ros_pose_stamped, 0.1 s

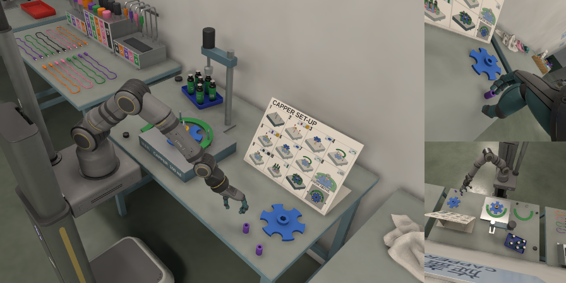R 324 -447 84, 0 0 -100, 50 -87 0, 35, tips 13 16 104, 20 63 105, 5 63 105. Base. Camera -322 -1006 1082, 53 56 -63, 73 -69 1
pose: {position: {x: 0.3236, y: -0.4475, z: 0.0843}, orientation: {x: -0.966, y: -0.258, z: 0.000, w: 0.002}}
gripper: {position: 0.0347}
thumb: {thumb_x: 0.0126, thumb_y: 0.0157, thumb_z: 0.1042}
index: {index_x: 0.0201, index_y: 0.0631, index_z: 0.1052}
middle: {middle_x: 0.0052, middle_y: 0.0630, middle_z: 0.1049}
base: {forward: 0.0000, left: 0.0000, turn_left: 0.000}

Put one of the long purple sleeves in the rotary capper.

pose: {position: {x: 0.3240, y: -0.4470, z: 0.0845}, orientation: {x: -0.966, y: -0.258, z: 0.000, w: 0.001}}
gripper: {position: 0.0353}
thumb: {thumb_x: 0.0128, thumb_y: 0.0149, thumb_z: 0.1041}
index: {index_x: 0.0201, index_y: 0.0632, index_z: 0.1052}
middle: {middle_x: 0.0052, middle_y: 0.0629, middle_z: 0.1050}
base: {forward: 0.0093, left: -0.0384, turn_left: 0.002}
